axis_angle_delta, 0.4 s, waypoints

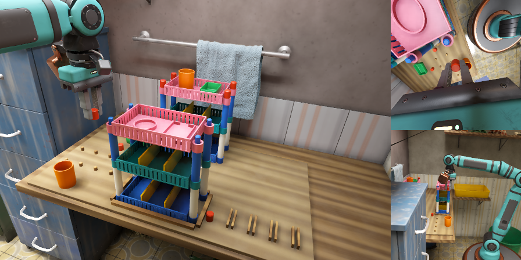R 469 9 280, 0 1 -100, -100 -5 -1, 20. Camera 111 -514 563, 75 46 -48, 55 -84 5

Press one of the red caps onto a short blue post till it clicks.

position: 0.7 -5.2 2.9; rotation: -0.02 0.03 1.00 10.9; gripper: 1.0
